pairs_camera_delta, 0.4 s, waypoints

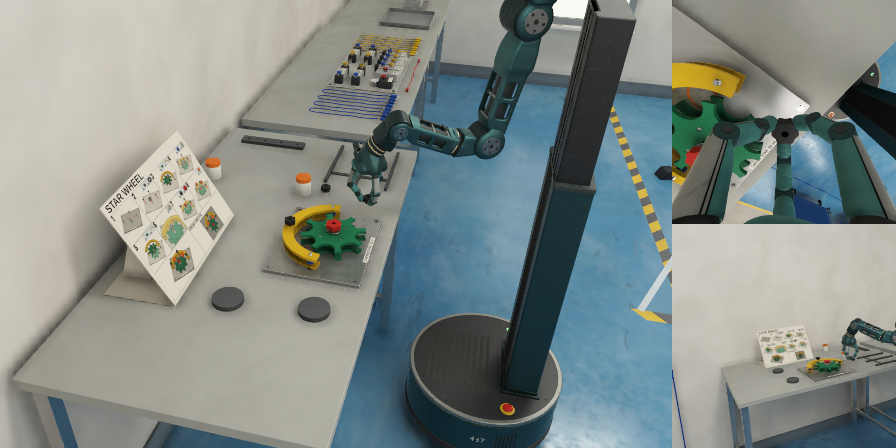R 91 -76 1829, -2 83 56, 99 9 -10, 21, tips 0 -17 152, 17 10 152, -17 10 152. Base. Camera 1053, 2 -83 -56

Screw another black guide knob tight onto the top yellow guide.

position x=-2 y=+4 z=-10 rotation rx=-0.5 ry=-3.4 rz=-2.0 grip=-14 thumb thumb_x=+0 thumb_y=+16 thumb_z=-9 index index_x=-21 index_y=-12 index_z=-13 middle middle_x=+21 middle_y=-12 middle_z=-13
